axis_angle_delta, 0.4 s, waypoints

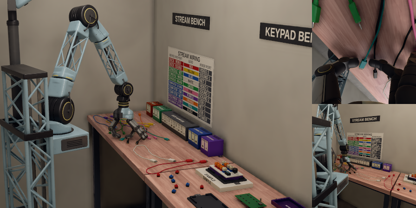R 493 83 10, -7 -7 -100, 70 -72 0, 24, tips 0 -25 158, 30 125 157, 0 22 160, -30 125 157. Base. Camera -902 -2157 818, 57 79 -23, 81 -59 1

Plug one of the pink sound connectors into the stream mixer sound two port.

position: 0.5 -0.2 2.5; rotation: 0.69 -0.72 0.01 1.2; gripper: 2.0; thumb: 0.0 0.2 0.0; index: 0.0 0.0 0.0; middle: 0.0 -0.2 -0.1; ring: 0.0 0.0 0.0
base: 0.0 0.0 0.0
